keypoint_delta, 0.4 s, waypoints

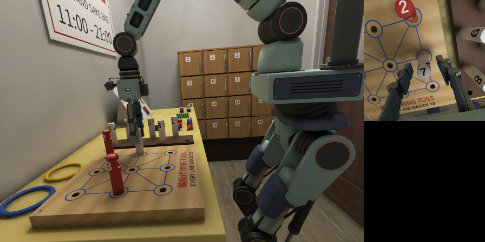R -164 179 584, -1 100 0, 2 0 100, 56. Base. Camera 255, -2 24 97, 100 8 0

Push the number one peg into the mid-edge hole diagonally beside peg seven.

R500487500500500495500500504 B500500500
